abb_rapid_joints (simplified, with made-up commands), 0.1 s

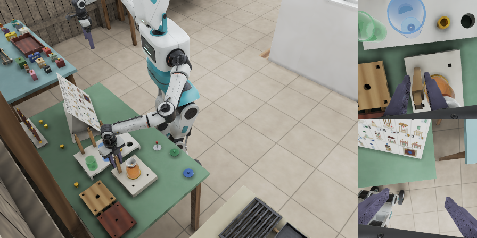R joints -18 129 27 99 127 -89 24, 410 -367 1145, 0 0 -100, 0 -100 0, 128. L joints 69 49 -74 65 78 -84 -59, 546 404 838, -1 0 -100, -96 -27 0, 32. Torso joints 386. Base. Camera 642 1389 2112, -31 -63 -72, -89 46 -3
T_ROB_R: MoveAbsJ [-17.7,129.4,27.4,98.8,127.4,-88.6,24.0], v10, fine, tool0;
T_ROB_R: g_MoveTo 128.0;
T_ROB_L: MoveAbsJ [68.6,49.0,-74.5,65.3,77.8,-83.7,-59.4], v10, fine, tool0;
T_ROB_L: g_MoveTo 32.0;
Set_torso [385.7];
Set_base [0.0,0.0,0.0];

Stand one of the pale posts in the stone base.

T_ROB_L: MoveAbsJ [68.8,49.1,-74.4,65.5,77.8,-83.9,-59.3], v10, fine, tool0;
Set_base [0.1,0.0,0.0];
